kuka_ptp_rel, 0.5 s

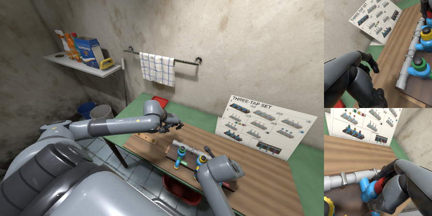R joints -3 18 -45 120 -28 -105 86, 414 -149 104, 1 0 -100, 67 -75 1, 41, tips 17 17 124, 26 75 125, 6 74 124, -13 40 67. L joints 9 65 -33 136 42 -59 25, 465 163 180, 1 0 -100, -81 58 -1, 22, tips 17 -20 108, 26 -73 109, 6 -44 75, -13 -40 66. Torso joints 742. Base. Camera 122 40 701, 63 35 -69, 48 -88 0

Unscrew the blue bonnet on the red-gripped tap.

R: PTP_REL {A1 -3.00, A2 19.04, A3 1.28, A4 10.93, A5 16.38, A6 24.15, A7 -23.28}
R: GRIP(21.9)
R: SET_thumb({thumb_x 1.0, thumb_y 21.7, thumb_z -4.3})
R: SET_index({index_x -1.2, index_y -12.0, index_z -2.1})
R: SET_middle({middle_x 0.0, middle_y -12.0, middle_z -2.2})
R: SET_ring({ring_x 0.1, ring_y 0.0, ring_z -5.2})
L: PTP_REL {A1 0.08, A2 -0.09, A3 -0.09, A4 -0.11, A5 -0.03, A6 -0.02, A7 -0.02}
L: GRIP(21.9)
